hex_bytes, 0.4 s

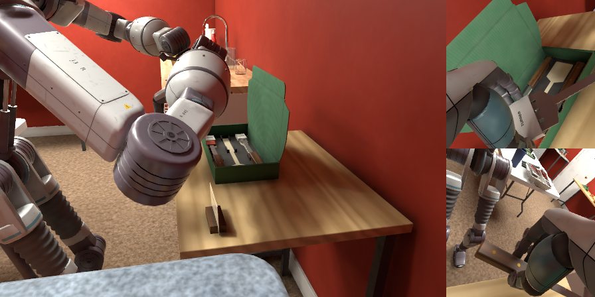R -156 330 956, 1 100 8, -91 -2 41, 22, tips 24 32 154, 33 74 155, 6 77 153. L -66 324 1186, 1 100 3, -94 0 34, 74, tips 19 -9 153, 29 -102 155, 5 -103 154. Base. Camera 502, 0 38 92, 100 1 0

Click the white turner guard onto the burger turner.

800800800800800800F078008008008008008008008008007587FF7FB80080080081B800800800800800800800800800800800800
